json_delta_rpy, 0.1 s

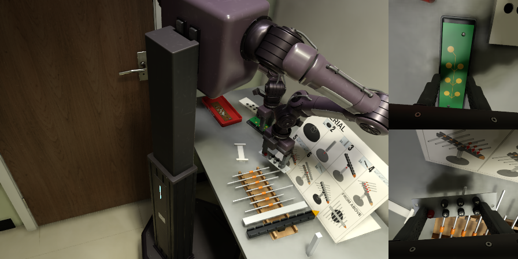R 226 -204 89, 0 0 -100, -4 -100 0, 85. L 397 -22 34, 0 0 -100, 100 -4 0, 41. Base. Camera -591 -681 1025, 48 56 -67, 78 -63 3

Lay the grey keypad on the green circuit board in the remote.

{"right": {"position": {"x": -0.3, "y": 0.2, "z": 0.1}, "grip": 0.75}, "left": {"position": {"x": -0.5, "y": 0.1, "z": -3.8}, "grip": 0.34}}
